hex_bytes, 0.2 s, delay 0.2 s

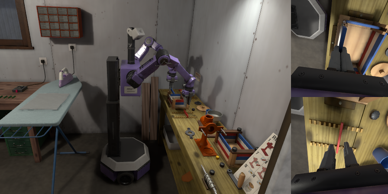R 375 651 1487, 0 100 0, 90 0 43, 24. L 269 610 1749, 0 100 0, 100 0 9, 6. Base. Camera 760, 1 38 93, 100 -4 0

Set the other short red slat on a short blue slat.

7F47FA89F80480293ABDC800800800800800800FF1800800800
